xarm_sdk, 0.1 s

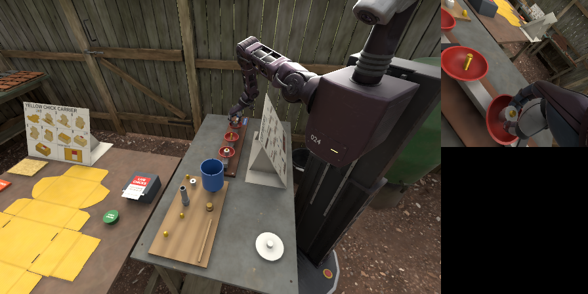R 18 -583 101, -9 3 -100, 83 -55 -9, 20, tips 12 23 104, 19 56 105, 6 55 105, -9 36 47, -18 35 43. Base. Camera 603 221 758, -39 -65 -65, -85 53 -3
arm.set_servo_cartesian([18.0, -582.9, 101.3, -174.9, 1.6, 56.7])
arm.set_gripper_position(207)
arm.move_thumb(11.7, 23.5, 104.1)
arm.move_index(19.4, 56.3, 105.2)
arm.move_middle(6.0, 55.2, 105.4)
arm.move_ring(-8.6, 36.3, 47.1)
arm.move_little(-18.2, 35.0, 43.0)
base.move(0.0, 0.0, 0.0)

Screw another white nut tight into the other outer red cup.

arm.set_servo_cartesian([17.4, -582.0, 101.1, -174.9, 1.5, 34.6])
arm.set_gripper_position(49)
arm.move_thumb(14.8, 38.1, 100.1)
arm.move_index(17.6, 45.4, 102.2)
arm.move_middle(5.9, 50.5, 103.9)
arm.move_ring(-8.9, 35.7, 46.8)
arm.move_little(-17.7, 34.2, 43.7)
